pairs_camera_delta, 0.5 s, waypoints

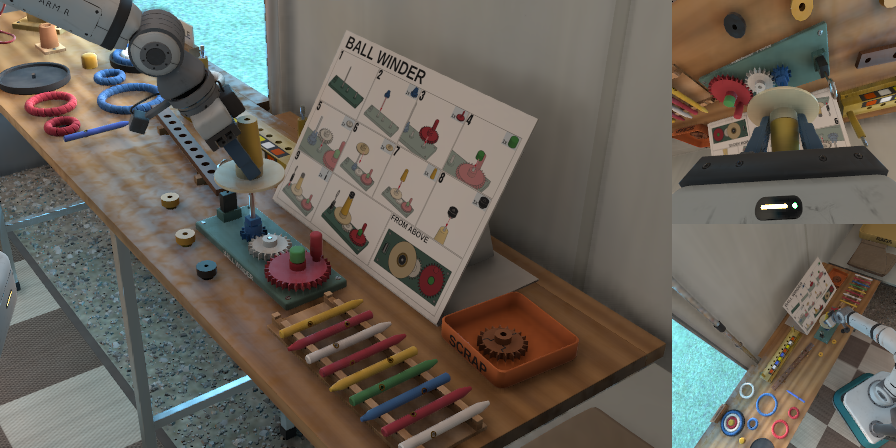R -129 -89 1323, 47 66 58, -31 -49 81, 39. Base. Camera 745, 0 -86 -51

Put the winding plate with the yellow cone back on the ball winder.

position x=+1 y=+37 z=+23 grip=-6 | base forward=+0 left=+0 turn_left=+0.0
